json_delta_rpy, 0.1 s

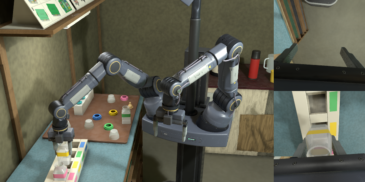R 532 -471 133, 0 0 -100, -33 94 0, 54. L 445 15 279, 0 0 -100, 0 100 0, 110. Base. Camera 1516 304 988, -84 -34 -41, -37 93 -1

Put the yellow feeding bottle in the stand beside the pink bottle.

{"right": {"position": {"x": -0.5, "y": 0.3, "z": -2.2}, "grip": 0.45}}
